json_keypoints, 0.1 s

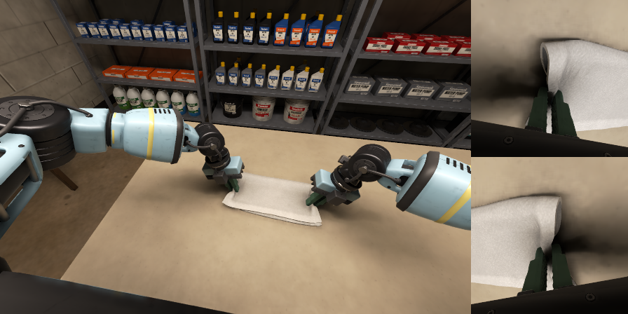R 506 -179 836, 2 32 -95, -6 -95 -32, 9. L 524 68 836, -2 -32 -95, -7 -95 32, 8. Base. Head 8 46. Camera 181 12 1338, 69 10 -72, 15 -99 0
{"right": {"points": [504.0, -216.8, 949.9, 507.1, -165.2, 840.6, 505.3, -192.3, 831.5]}, "left": {"points": [526.6, 106.4, 949.9, 523.1, 55.3, 840.5, 525.0, 81.5, 831.7]}, "base": [0.0, 0.0, 0.000], "head": [0.148, 0.800]}

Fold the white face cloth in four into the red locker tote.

{"right": {"points": [504.5, -216.2, 946.7, 507.3, -166.3, 836.9, 505.8, -189.5, 829.0]}, "left": {"points": [527.0, 106.4, 947.8, 523.4, 55.6, 838.3, 525.2, 81.0, 829.7]}, "base": [0.0, -0.1, 0.000], "head": [0.148, 0.802]}
